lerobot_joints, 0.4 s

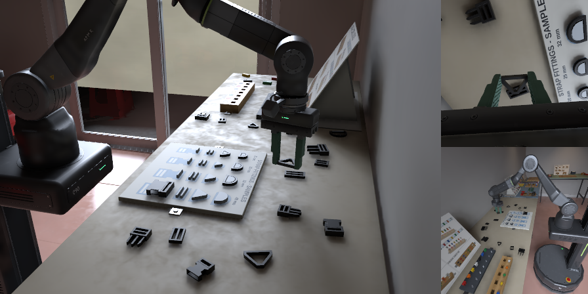R joints -4 51 63 0 65 -69, 678 -17 67, 1 0 -100, -96 28 -1, 40. Torso joints 395. Base. Camera 737 -823 457, -23 88 -41, 97 25 0
{"j1.pos": -4.5, "j2.pos": 51.1, "j3.pos": 63.0, "j4.pos": -0.1, "j5.pos": 65.4, "j6.pos": -69.2, "grip.pos": 37, "t1.pos": 395.4, "forward.pos": 0.0, "left.pos": 0.0, "turn_left.pos": 0.0}

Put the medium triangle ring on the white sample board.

{"j1.pos": -3.8, "j2.pos": 40.6, "j3.pos": 83.8, "j4.pos": 0.1, "j5.pos": 55.7, "j6.pos": -26.7, "grip.pos": 27, "t1.pos": 395.4, "forward.pos": 0.0, "left.pos": 0.0, "turn_left.pos": 0.0}
